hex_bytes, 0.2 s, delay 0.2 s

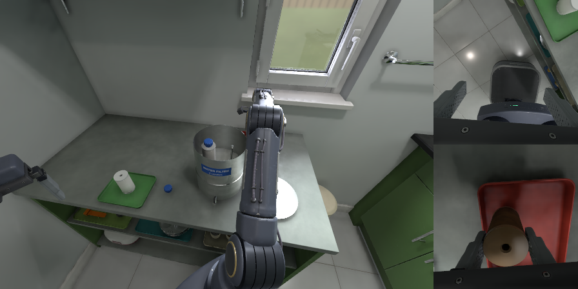R 195 563 681, 0 100 0, 15 0 99, 54. L -399 341 169, 0 100 0, 74 0 68, 110. Base. Head -43 42. Camera 652, 0 67 74, 100 0 0

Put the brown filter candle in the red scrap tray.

8008068208008008009D6800800800800800800000800800800800800
